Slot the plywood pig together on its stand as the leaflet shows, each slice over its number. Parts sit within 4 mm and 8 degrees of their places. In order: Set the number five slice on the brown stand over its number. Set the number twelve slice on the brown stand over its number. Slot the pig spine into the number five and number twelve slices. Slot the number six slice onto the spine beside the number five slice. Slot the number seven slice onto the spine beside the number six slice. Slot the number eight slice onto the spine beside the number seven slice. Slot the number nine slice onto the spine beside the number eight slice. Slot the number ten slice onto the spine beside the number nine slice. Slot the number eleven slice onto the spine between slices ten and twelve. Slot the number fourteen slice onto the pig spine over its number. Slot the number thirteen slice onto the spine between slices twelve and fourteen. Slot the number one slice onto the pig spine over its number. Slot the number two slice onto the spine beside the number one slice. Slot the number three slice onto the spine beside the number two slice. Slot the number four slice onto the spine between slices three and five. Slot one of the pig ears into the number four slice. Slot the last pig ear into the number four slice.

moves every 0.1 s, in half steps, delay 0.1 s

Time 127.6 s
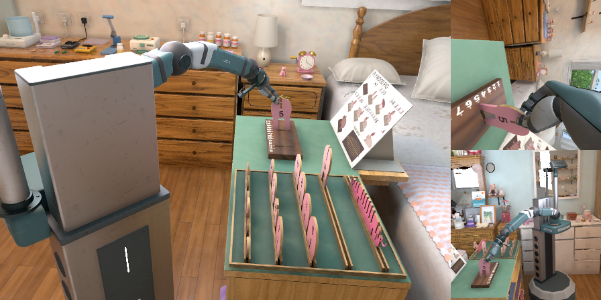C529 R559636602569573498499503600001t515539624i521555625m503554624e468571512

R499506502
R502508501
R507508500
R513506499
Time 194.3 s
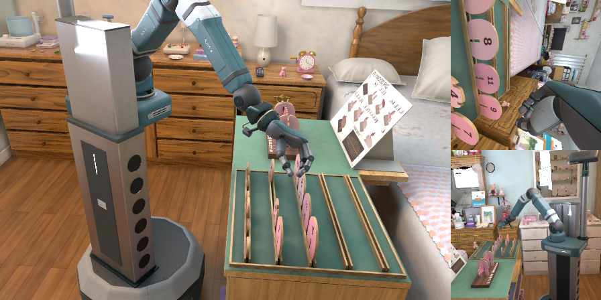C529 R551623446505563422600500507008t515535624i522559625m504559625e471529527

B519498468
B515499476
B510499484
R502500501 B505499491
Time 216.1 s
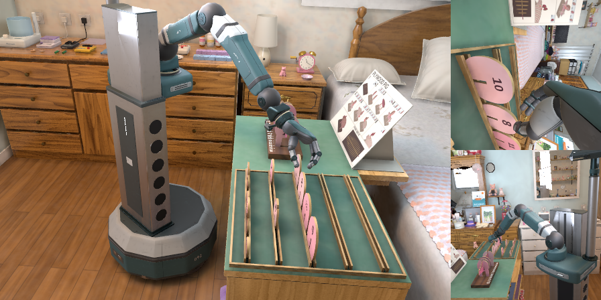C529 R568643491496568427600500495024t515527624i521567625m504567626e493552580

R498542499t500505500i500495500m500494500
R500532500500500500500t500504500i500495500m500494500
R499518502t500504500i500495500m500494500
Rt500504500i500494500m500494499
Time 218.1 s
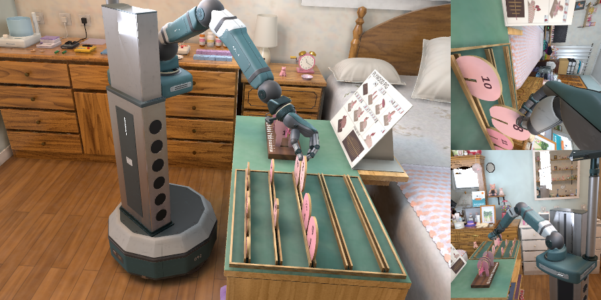C529 R568635491496568427600500495001t515538624i520554625m504553625e491548582

R502394501
R509398505500498500500
R530416520498494499500
R555440537498490499500
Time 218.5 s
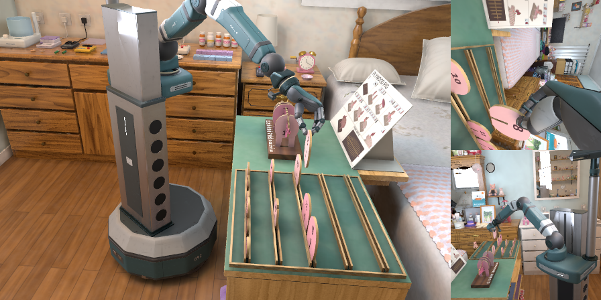C529 R569613492497568427600500495001t515538624i520554625m504553625e487538587

R572470550497488498500
R579494555498486496500
R572506550498488496500
R558506542497490498500
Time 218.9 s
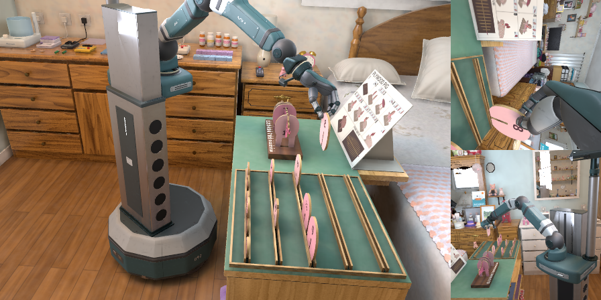C529 R582605501504567426600498503001t515538624i520554625m504553625e490538592

R533502526498494499500
hold
R503502502
R502502501m501494497
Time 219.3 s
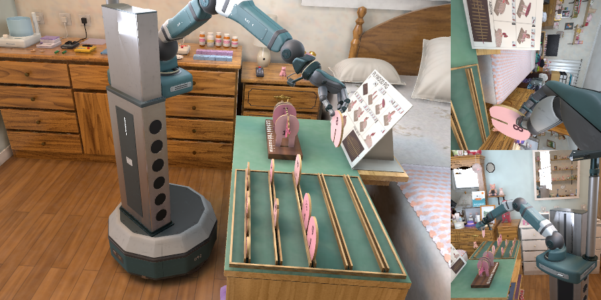C529 R590606506508567426600497508001t515538624i520554625m504553625e493539593

hold
hold
B499500502
B495500505
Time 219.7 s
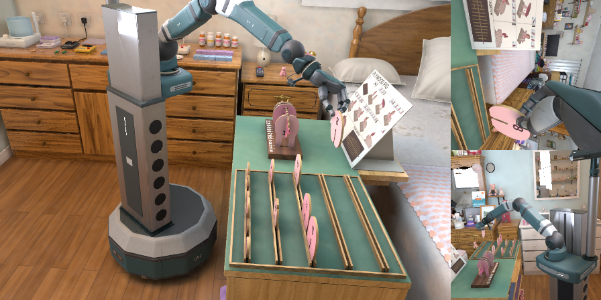C529 R591606506508567426600497508001t515538624i520554625m504553625e493540593

B489500510
B483500514
B477500517
B472500521
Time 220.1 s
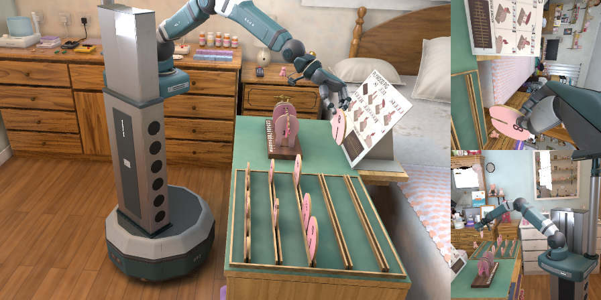C529 R593606511512567426599497513001t515538624i520554625m504553625e492540593

R502498501 B466500525
B461500530
B455500536
R499500501 B450499543
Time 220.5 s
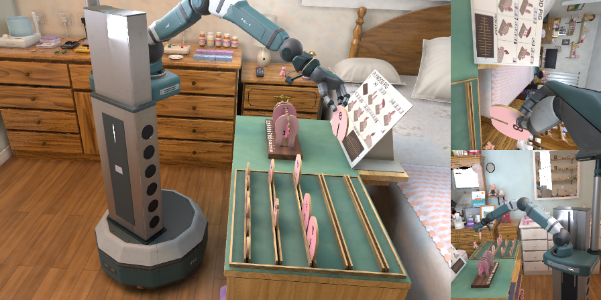C529 R594606517520567428597497524001t515538624i520554625m504553625e486540588

B446499549
B442499554
R500500500500500500500i500492497m500493496 B439498558
B435498564
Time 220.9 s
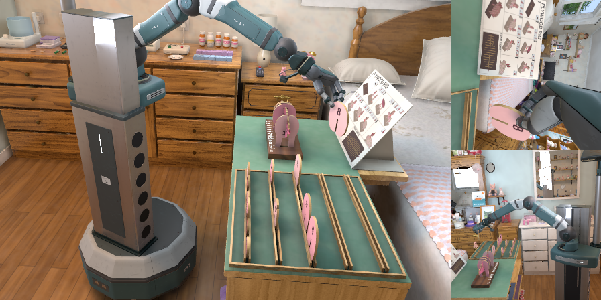C529 R594606526530567432592497538001t515538624i520554625m504553625e476539580

B432497568
B430497572
R501500502 B428496575
B425496577
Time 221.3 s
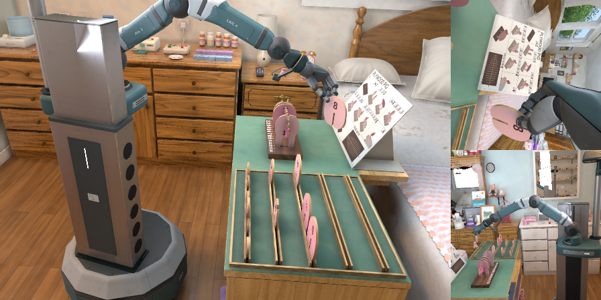C529 R592606538543567439583497556001t515538624i521554625m503553625e466539567

B425495578
B424495579
Rt500513496 B423495578
B423495577
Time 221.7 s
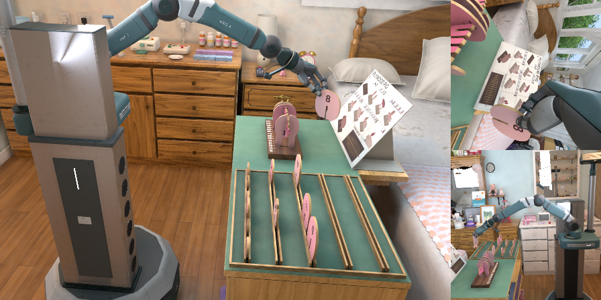C529 R588606552556567451568497573001t515538624i521554625m503553625e458539552

B424495578
B426495576
B427495574
B429495572
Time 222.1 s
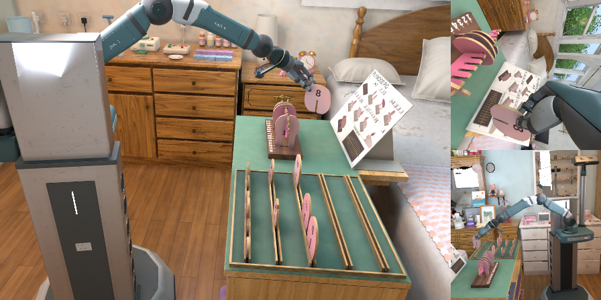C529 R580606563566567464550497586001t515537624i521554625m503553625e454539535

B432495569
B434495566
B438496561
B441496557
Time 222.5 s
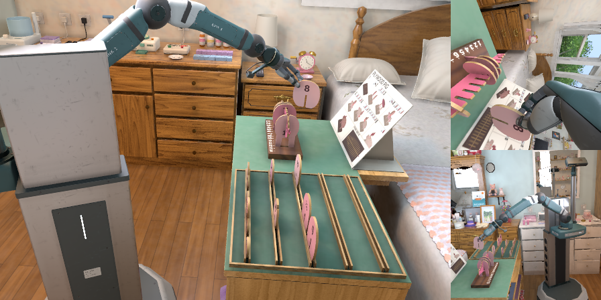C529 R571606573571567478531497595001t515537624i521554625m503553625e453539519

B446497553
R499500502 B450497549
B455497544
B460498540
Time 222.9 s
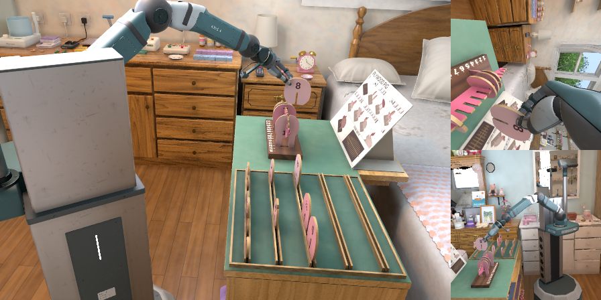C529 R564606578574567490516497599001t515537624i521554625m503553625e456539506

R500500500 B465498533
B471498528
R500500500 B476499522
B483499514
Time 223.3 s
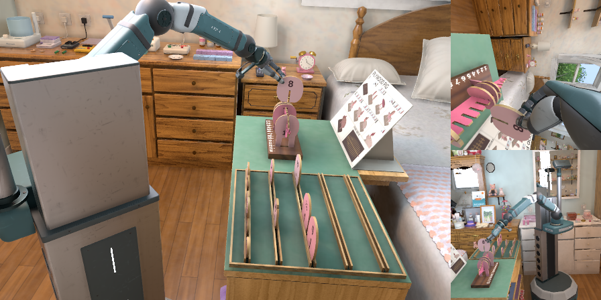C529 R558606581574567497506497600001t515537624i521554625m503553625e458539498

R503500499 B488499509
B494499506
Rt499514495
hold
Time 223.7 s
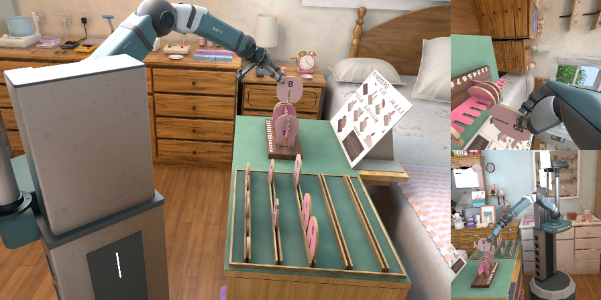C529 R558606581575567499504497600001t515537624i521554625m503553625e460540495

hold
hold
hold
hold
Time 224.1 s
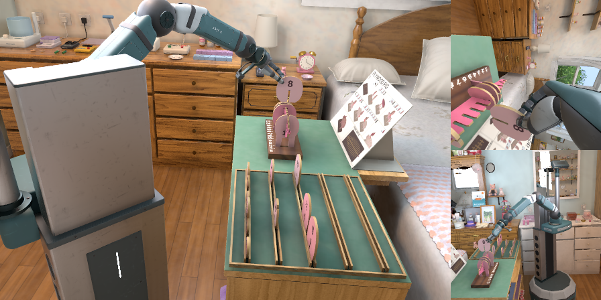C529 R558606581575567499504497600001t515537624i521554625m503553625e460540495

hold
hold
R502514517496496500500
R503528534491492499500
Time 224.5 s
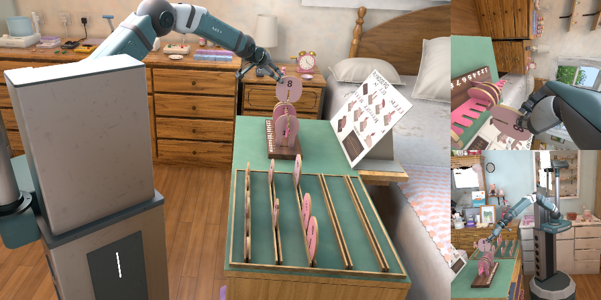C529 R557606582575567499504497600001t515537624i521554625m503553625e460540495

R504538533491494499500
R500536519496496500500
R499522506
R498508503
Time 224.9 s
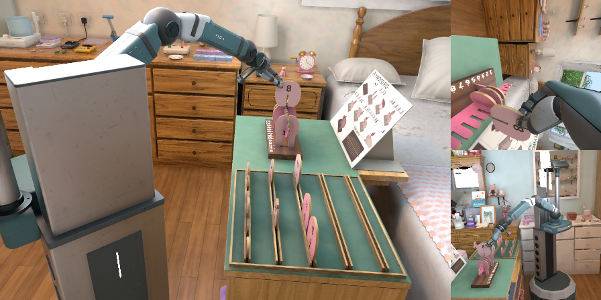C529 R558613587575567499500502600001t515538624i521554625m503553625e462546500

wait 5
R501500498
hold
hold
hold
hold
R498504499
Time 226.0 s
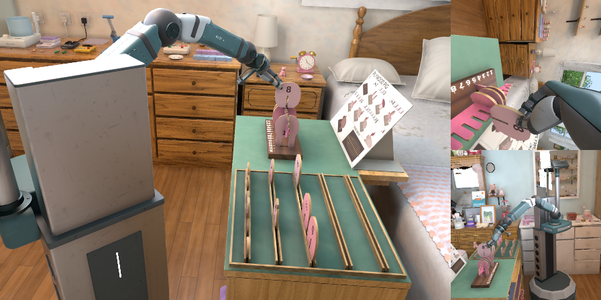C529 R558614587575566499500502600001t515537624i521554625m503553625e462547500

R498516499
R500528500
R500532500
R500532500
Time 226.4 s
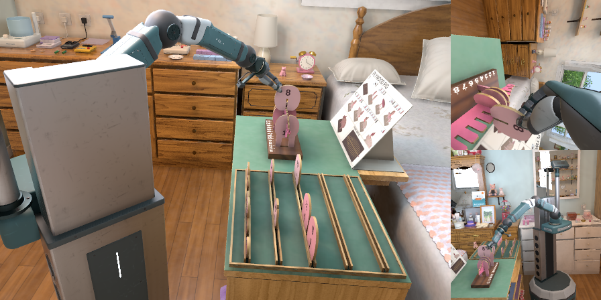C529 R558618587575566499500502600001t515537624i521554625m503553625e463548501

R500532500
R500532500
R500520500
hold
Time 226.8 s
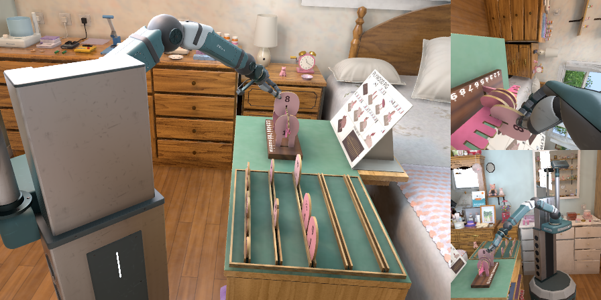C529 R558625587575566499500502600001t515537624i521554625m503553625e464551502

hold
hold
R500502500
R500506500
R500518500
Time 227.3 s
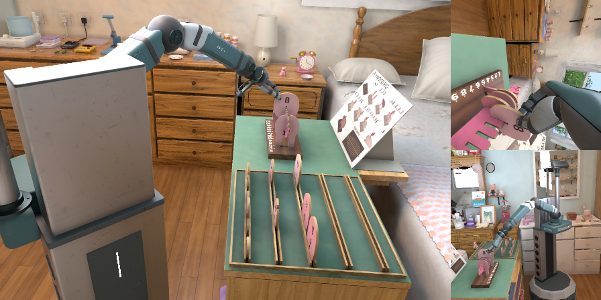C529 R558625587575566499500502600001t515537624i521554625m503553625e464551502

R500530500
R500536500
R500538500
R500538500
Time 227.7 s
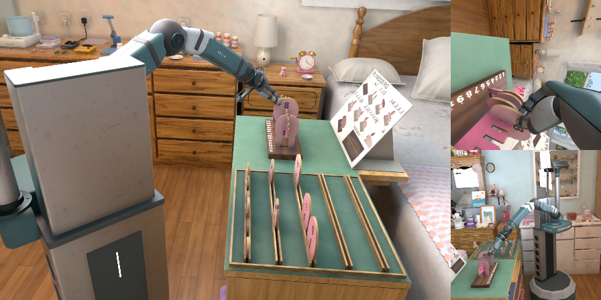C529 R558631587575566499500502600001t515537624i521554625m503553625e465554503

R500536500
R498524499m501493496
hold
hold
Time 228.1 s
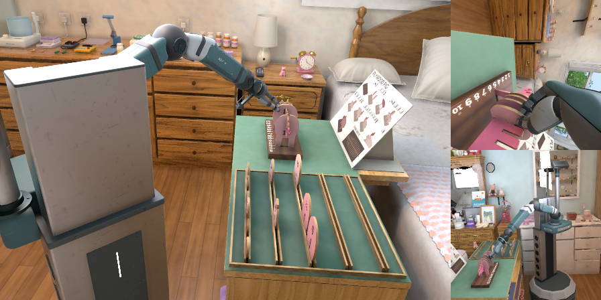C529 R558637587575566499500502600001t515537624i521554625m503553625e466557504

hold
hold
R501500498499500502500t500511496i499494498m501495497
Rt500504499i500498499m500498499
R499500497t500499500i500501500m500501500
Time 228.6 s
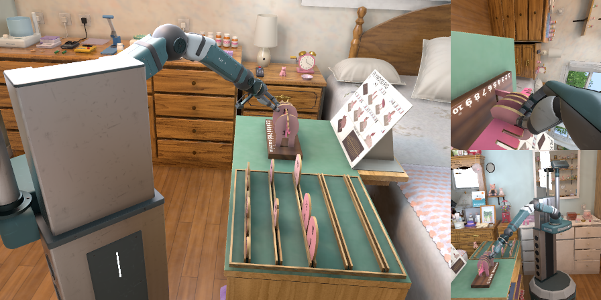C529 R558637587575567499500502600001t515537624i521554625m504553625e466557504

R497496498t500497500i500503500m500503500
R487484499
R477468500500498500500
R483444497t500501500i500501500m500503500
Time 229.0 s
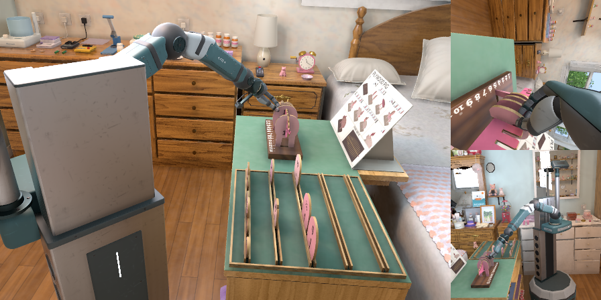C529 R557636587574567499499503600006t515535624i521556625m504556625e465556504

R500430488502502501500i500501500
R527446462503508499500i500501500
R549474441502512497500t501500500i500501500
R561490427502512497500
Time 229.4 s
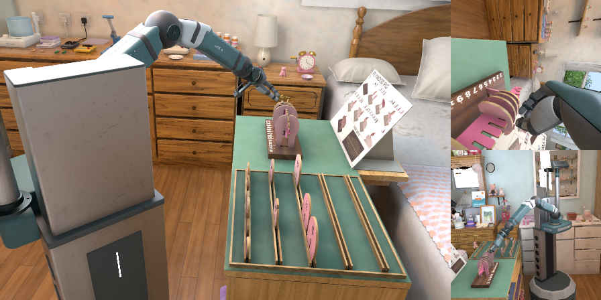C529 R556624584575567498501501600007t515535624i521558625m504558625e463548500

R563494425500512496500
R562494423500512496500
R559494423500512496500
R553496434502512497500
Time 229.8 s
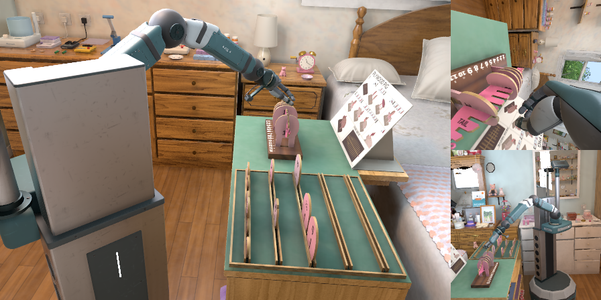C529 R569623568576564492510501600008t515535624i521558625m504559625e467547494

R540496447501510498500
R523498469
hold
hold
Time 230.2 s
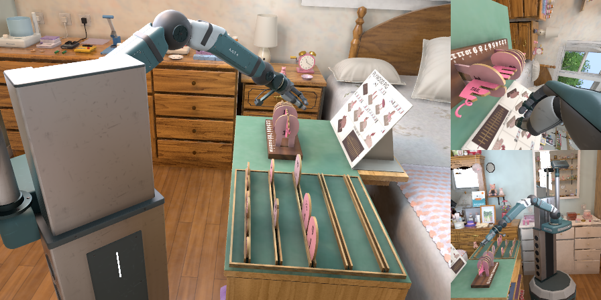C529 R577622558576563487516500599008t515535624i521558625m504559625e470546490

hold
R501500498
hold
R501500498
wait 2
R500500500
hold
B500500499
B503500496
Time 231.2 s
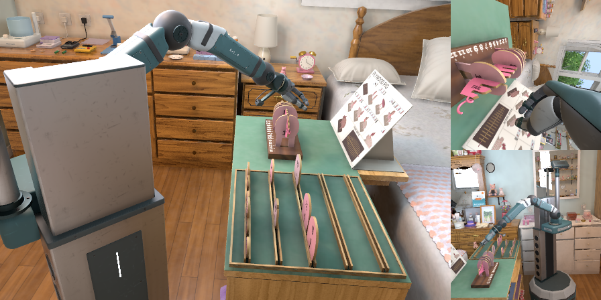C529 R578622557576563487517500599008t515535624i521558625m504559625e470547490

B508500490
B514500484
R499500502 B520500479
R501500498 B526500474
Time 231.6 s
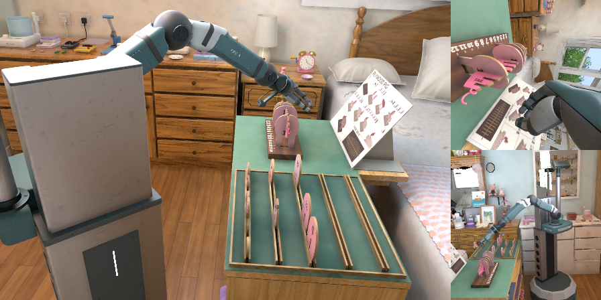C529 R581622553576563484521500598008t515535624i521558625m504559625e470547490

B532500469
B537499463
B542499454
R500500500500500500500 B547499448
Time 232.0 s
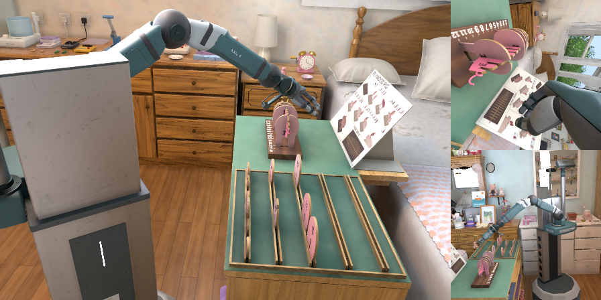C529 R586622544574563475532500595008t515535624i521558625m504559625e469547495

B552499442
R500500500 B555498435
B558498428
R503500496 B561497424
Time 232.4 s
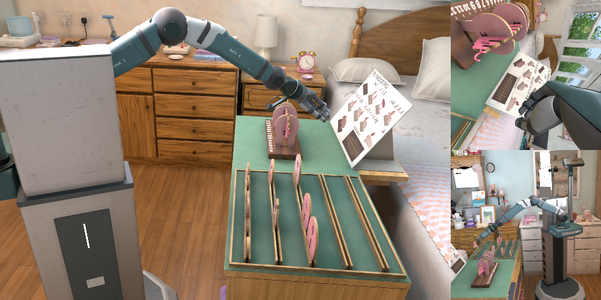C529 R591622531568563463548500588008t515535624i521558625m504559625e467547503

B564497420
R500500500 B565496417
B567496414
B568495412
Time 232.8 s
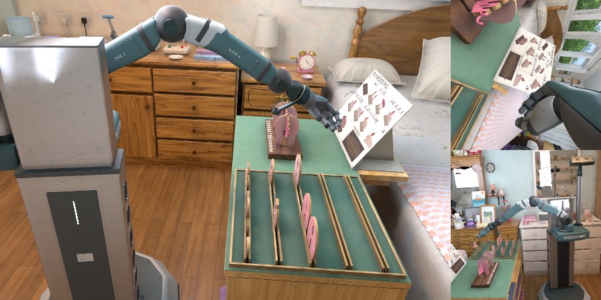C529 R594622512558563448567500574008t515535624i521558625m504559625e467547513

B568495412
B568495413
B567495415
B565495416
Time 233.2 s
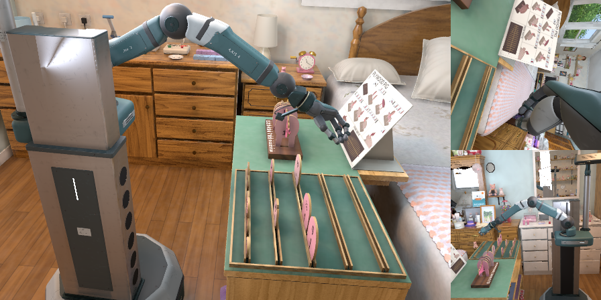C529 R592622490543563435584500555008t515535624i521558625m504559625e470547524

B564495418
B562495422
B559496426
B555496431
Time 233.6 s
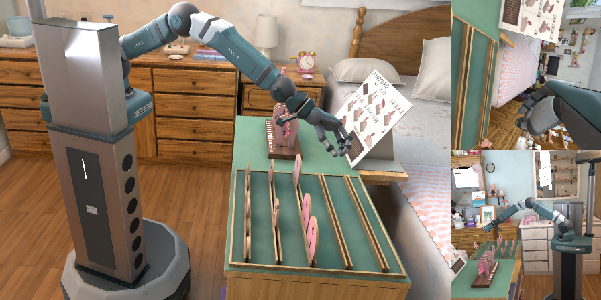C529 R585622471526563427594500533008t515535624i521558625m504559625e475547532

B551496436
B546497441
R500500500 B542497449
R501500501 B536498455
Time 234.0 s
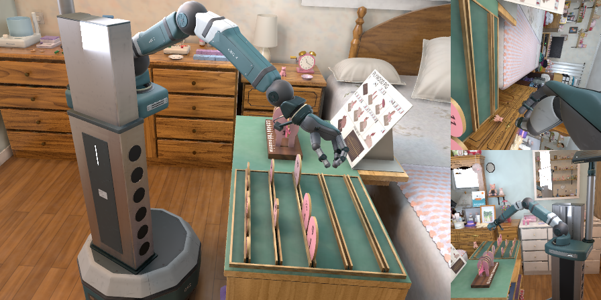C529 R577622457511563423599500514008t515535624i521558625m504559625e480547538

B531498462
B526498469
R500500500 B520499477
B514499486
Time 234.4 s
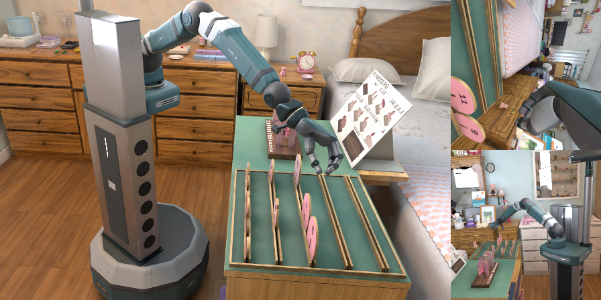C529 R570622449502563422600500502008t515535624i521558625m504559625e484547542

R502500501 B507499492
hold
hold
hold
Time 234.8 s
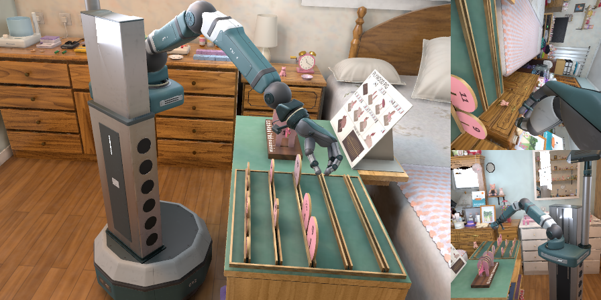C529 R570622448500563422600500500008t515535624i521558625m504559625e486547543

hold
hold
hold
hold
